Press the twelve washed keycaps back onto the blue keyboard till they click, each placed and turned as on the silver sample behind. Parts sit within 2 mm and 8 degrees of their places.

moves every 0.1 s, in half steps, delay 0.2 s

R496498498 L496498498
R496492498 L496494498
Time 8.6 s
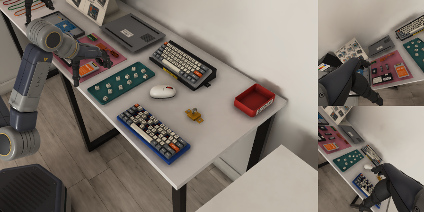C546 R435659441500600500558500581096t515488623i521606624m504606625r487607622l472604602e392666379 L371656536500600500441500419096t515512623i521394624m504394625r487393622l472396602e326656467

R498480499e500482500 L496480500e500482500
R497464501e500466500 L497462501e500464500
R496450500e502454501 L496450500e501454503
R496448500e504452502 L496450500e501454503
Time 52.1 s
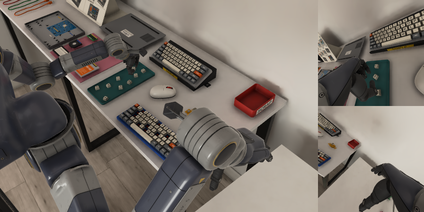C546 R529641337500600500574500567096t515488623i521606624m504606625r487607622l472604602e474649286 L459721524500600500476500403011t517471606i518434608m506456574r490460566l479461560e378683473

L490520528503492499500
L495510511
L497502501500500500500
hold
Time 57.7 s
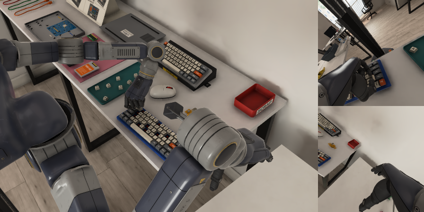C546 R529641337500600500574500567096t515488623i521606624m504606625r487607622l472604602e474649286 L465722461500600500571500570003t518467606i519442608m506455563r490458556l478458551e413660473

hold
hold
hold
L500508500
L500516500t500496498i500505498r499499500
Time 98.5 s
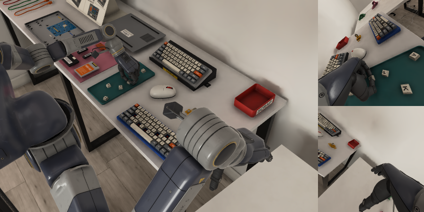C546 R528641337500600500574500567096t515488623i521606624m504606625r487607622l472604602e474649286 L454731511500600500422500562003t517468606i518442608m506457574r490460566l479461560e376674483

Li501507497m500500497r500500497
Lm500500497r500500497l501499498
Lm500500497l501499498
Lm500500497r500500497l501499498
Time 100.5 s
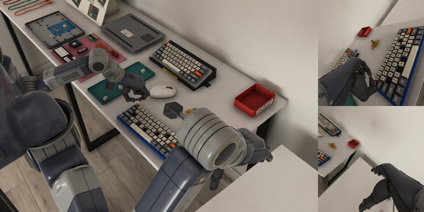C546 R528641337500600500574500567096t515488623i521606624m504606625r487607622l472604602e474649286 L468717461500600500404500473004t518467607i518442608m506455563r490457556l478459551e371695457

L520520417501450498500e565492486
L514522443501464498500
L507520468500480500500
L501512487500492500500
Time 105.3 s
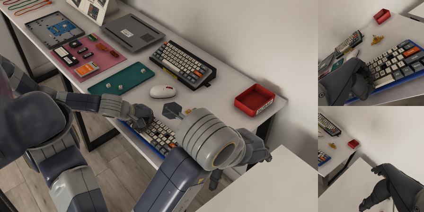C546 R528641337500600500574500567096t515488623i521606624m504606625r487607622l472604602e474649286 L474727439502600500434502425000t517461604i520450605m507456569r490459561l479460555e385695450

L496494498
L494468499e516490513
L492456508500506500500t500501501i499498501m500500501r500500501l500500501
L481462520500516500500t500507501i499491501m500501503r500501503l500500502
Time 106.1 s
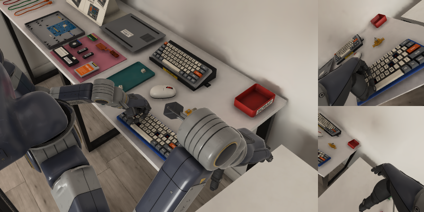C546 R528641337500600500574500567096t515488623i521606624m504606625r487607622l472604602e474649286 L466719447500600499418499442007t517469607i518437608m507457573r490460564l478460557e373699447

L432498582503564499500r500499502l501501502
L429500585501566498500l501501501
L425502588501568498500
L422510590502570501500
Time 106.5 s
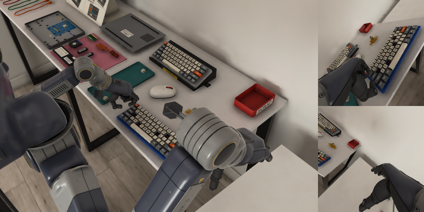C546 R529641337500600500574500567096t515488623i521606624m504606625r487607622l472604602e474649286 L451718464500600500401500486011t517472607i517435608m507457574r490460566l479461560e361701438

L423518587502568501500
L433522576500562500500
L447524558500548500500e479474563
L467522536500530500500
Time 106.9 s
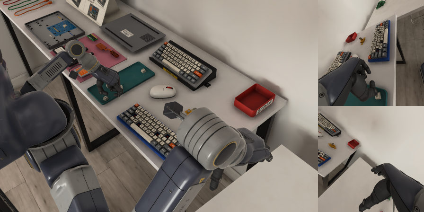C546 R528641337500600500574500567096t515488623i521606624m504606625r487607622l472604602e474649286 L435722483500600500406500534011t517472607i517435608m507457574r491460567l479461560e356698451

L481516518500516500500
L493508506
hold
L498500499
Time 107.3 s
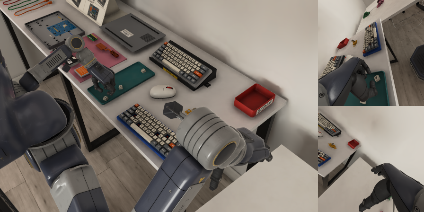C546 R528641337500600500574500567096t515488623i521606624m504606625r487607622l472604602e474649286 L431725488500600500412500548011t517472607i517435608m507457574r491460567l479461560e354695456

hold
L497506497
L497520488500502500500
L496528485
L496524489500502500500
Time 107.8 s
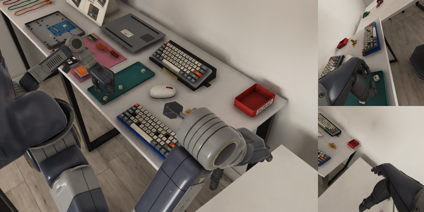C546 R528641337500600500574500567096t515488623i521606624m504606625r487607622l472604602e474649286 L431727487500600500412500548011t517472607i517435608m507457574r491460567l479461560e354696454

L497516497t500495500i501505500
hold
Li500505500
Li500505500
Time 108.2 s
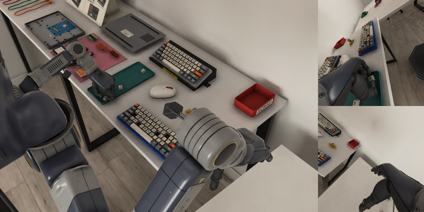C546 R528641337500600500574500567096t515488623i521606624m504606625r487607622l472604602e474649286 L431731486500600500413500549006t517469607i518438608m507457574r491460567l479461560e354697452

Lt500499500i500505500
Lt500498500i500505500
Lt500501499i500501499r500500499
Lt501498498i501502498m500500499r499500498l500500499
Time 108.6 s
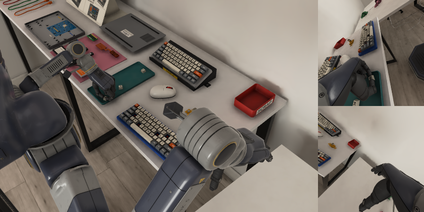C546 R528641337500600500574500567096t515488623i521606624m504606625r487607622l472604602e474649286 L430731486500600500413500549003t517468607i518442609m507457574r491460567l479461560e354697452

Lt501495496i501505496m500500497r500500497l500500497
Lr500500497
Lt500494497i501507497m500500497r500500497
Lm500500497r500500497l501499498
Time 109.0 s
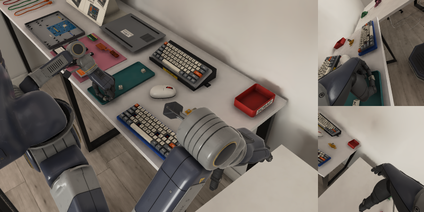C546 R528641337500600500574500567096t515488623i521606624m504606625r487607622l472604602e474649286 L430731486500600500413500549003t518467606i518441608m507457572r490460564l479461557e354697452

Lm500500497r500500497l501499498
Lm500500497r500500497l501499498
L497496501m500500497r500500497l500500498
L497482501
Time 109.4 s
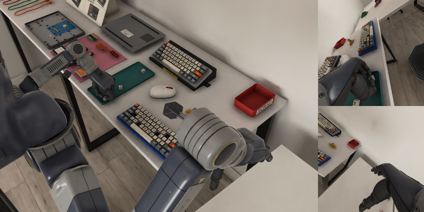C546 R528641337500600500574500567096t515488623i521606624m504606625r487607622l472604602e474649286 L430731486500600500413500549003t518467607i518442608m507457568r490460561l479460555e354697452

L501472498501504498500m500500497r500499497l500500498
L506470492500514500500
L516472483500530500500
L530472471500554500500m500499498r499499499l500499499
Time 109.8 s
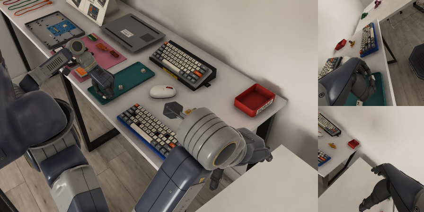C546 R528641337500600500574500567096t515488623i521606624m504606625r487607622l472604602e474649286 L431726485500600500415500553003t518467607i518442608m507457565r491459557l479460553e355695455

L541474461500572500500
L544476458500578500500
L545480456500580500500m500499499r500499499l500499499
L545482456498580499500
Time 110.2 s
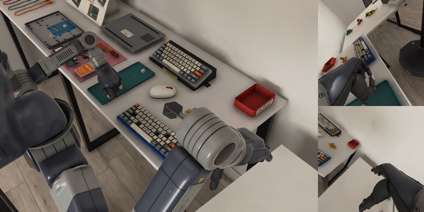C546 R528641337500600500574500567096t515488623i521606624m504606625r487607622l472604602e474649286 L440721478500600501450499587003t518467607i518442608m507456563r490458557l478459552e363687470

L545486456498578499500e588446542
L543490455500578500500
L542494457501580498500e600442517
L544504458500580500500e602436505
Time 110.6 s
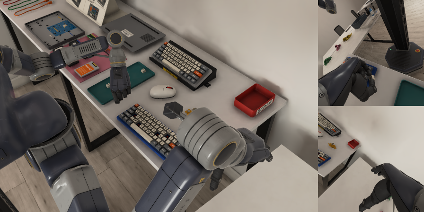C546 R528641337500600500574500567096t515488623i521606624m504606625r487607622l472604602e474649286 L450718468500600500508500600004t518467607i518442608m507455562r490458556l478458551e383676480

L543512460500576500500e601444487
L538516462501568498500
L529516469501556498500
L517516481500536500500
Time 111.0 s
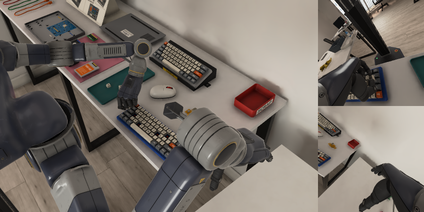C546 R529641337500600500574500567096t515488623i521606624m504606625r487607622l472604602e474649286 L460720459500600500561500580004t518467607i518442608m507455562r490458556l478458551e404665477

L508512491498520499500
hold
L497502501
hold
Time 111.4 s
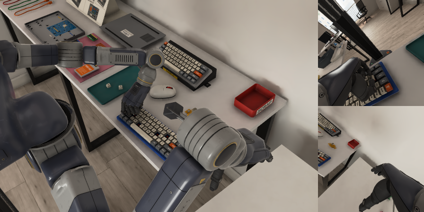C546 R529641337500600500574500567096t515488623i521606624m504606625r487607622l472604602e474649286 L463723457500600500575500567004t518467607i518442608m507455562r490458556l478458551e411663473

hold
L498510499t499495497r500499500
L498520499t499496498i501506497
L498518499t499497498i501505497m500500501
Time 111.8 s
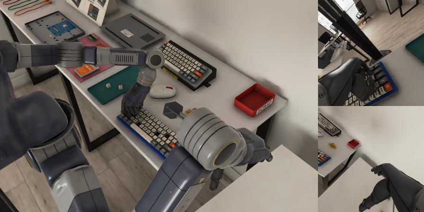C546 R528641337500600500574500567096t515488623i521606624m504606625r487607622l472604602e474649286 L463724457500600500574500567004t518467607i518442608m507455562r490458556l478458551e411663473

L498510499t500498499i501504498
Lt500499499i500501499
Lt500501500i500499500m500500499
Lt500502500i499497501m500500499
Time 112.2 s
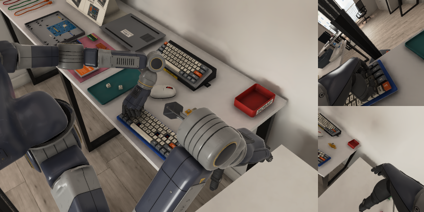C546 R528641337500600500574500567096t515488623i521606624m504606625r487607622l472604602e474649286 L463726457500600500574500567004t517467607i518442608m507455563r490457556l478458551e411664472

L497500501500498500500t500504501i499496500
Lt500505501i499495500
Lt500505501
Lt500504500
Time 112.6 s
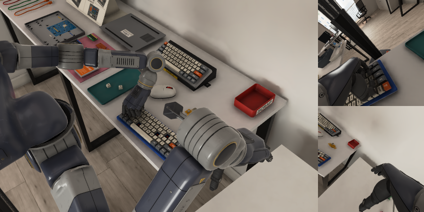C546 R529641337500600500574500567096t515488623i521606624m504606625r487607622l472604602e474649286 L463726457500600500574500568008t517470607i518438608m507455562r490457556l478458551e411664472

Lt500503500
hold
L498498499t500497500i500504501m499502512r500503510l501503509
L496492498t500496500
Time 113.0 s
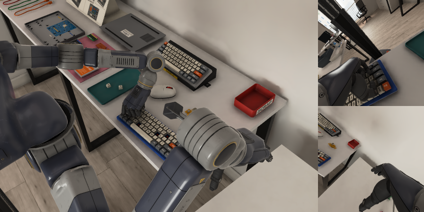C546 R529641337500600500574500567096t515488623i521606624m504606625r487607622l472604602e474649286 L463726457500600500574500568012t517473606i518437607m507455562r490457556l478458551e411664472

L496486498t500495500i501505500
L502478496t500496500i501506500
L506474492t500496500m500499501
L503482493i500505500
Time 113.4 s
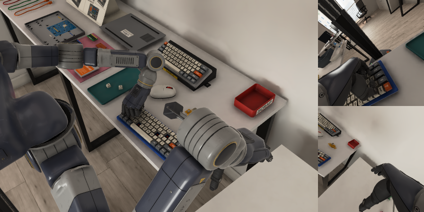C546 R529641337500600500574500567096t515488623i521606624m504606625r487607622l472604602e474649286 L463724456500600500574500568004t518469607i519442608m506457574r490460566l479461560e411663472

L499492497t500497499i500505499
L498496499t500497499
Lt500497500
Lt500497500i500502500
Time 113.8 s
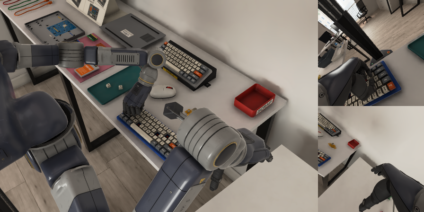C546 R529641337500600500574500567096t515488623i521606624m504606625r487607622l472604602e474649286 L464721455500600500574500568000t517465606i519447608m506457574r490460566l479461560e412662472

Lt500496500
L496502500t500496500
L493516501t500496500
L491530505t500500499
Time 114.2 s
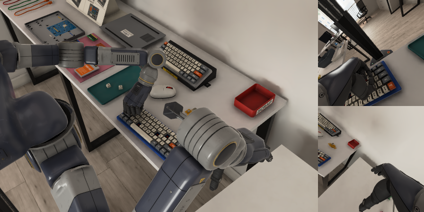C546 R529641337500600500574500567096t515488623i521606624m504606625r487607622l472604602e474649286 L464722455500600500574500568000t517461606i519448608m506457574r490460566l479461560e412663472

L494526504t501498498i501503498m500500499r500500499l500500499
L497514501m500500497r500500497l500500497
L498512499t500498499
L498516499m500500497r500500497
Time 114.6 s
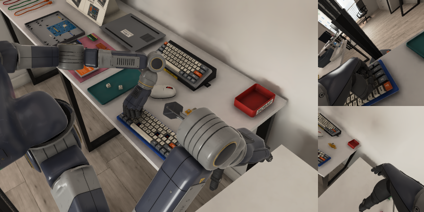C546 R528641337500600500574500567096t515488623i521606624m504606625r487607622l472604602e474649286 L463726456500600500574500568000t518460606i520449607m506457573r490460565l479461559e412664471

L497520501m500500497r500499498l500499498
L497526501
Lr500499498
hold
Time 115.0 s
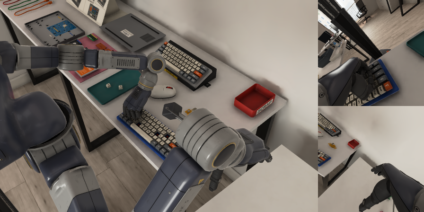C546 R528641337500600500574500567096t515488623i521606624m504606625r487607622l472604602e474649286 L463727456500600500574500568000t518461604i520450605m506456569r490459562l478460556e412664470

hold
L497494501e497494507
L497468503
L493458510500496500500t500501501i499498501m500500501r500500501
L489462521501486498500t500507501i499491501m500500502r500500502l500500502
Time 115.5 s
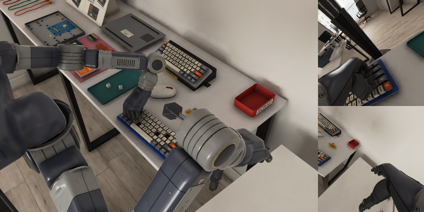C546 R529642337500600500574500567096t515488623i521606624m504606625r487607622l472604602e474649286 L463726456500600500574500568000t517461606i520449607m506456569r490459560l478460555e412663472

L476474555501466498500t500510501i498486500m500501504r500500504
L464482589500448500500t500510501
L459492606498438499500t500506501m500500502l500500502
L460500609498436499500t500502500m500499502r500500502e436502538
